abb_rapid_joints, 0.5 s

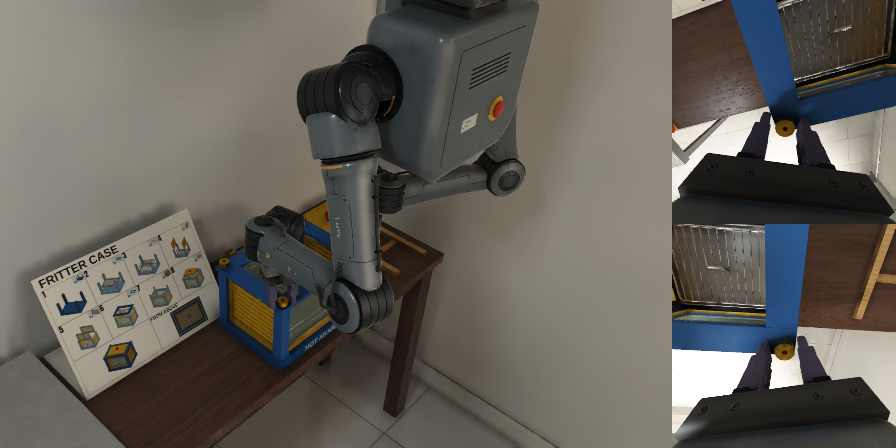R joints -14 17 -55 111 72 -88 151, 209 -102 216, 0 0 -100, 24 -97 0, 38. L joints -27 10 -6 116 -70 -84 -126, 210 178 216, 0 0 -100, -44 -90 0, 38. Torso joints 775. Base. Camera -546 985 1195, 50 -65 -57, -76 -65 7
T_ROB_R: MoveAbsJ [-13.9,16.6,-54.7,110.9,71.7,-87.9,150.8], vmax, fine, tool0;
T_ROB_R: g_MoveTo 37.7;
T_ROB_L: MoveAbsJ [-26.6,9.5,-6.2,115.5,-69.8,-83.8,-126.3], vmax, fine, tool0;
T_ROB_L: g_MoveTo 37.6;
Set_torso [775.2];
Set_base [0.0,0.0,0.0];

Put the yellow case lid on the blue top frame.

T_ROB_R: MoveAbsJ [-5.1,24.2,-66.0,115.8,73.0,-95.1,161.3], vmax, fine, tool0;
T_ROB_L: MoveAbsJ [-30.4,-2.2,2.4,120.6,-69.2,-90.6,-139.7], vmax, fine, tool0;
Set_base [0.0,-0.1,0.0];
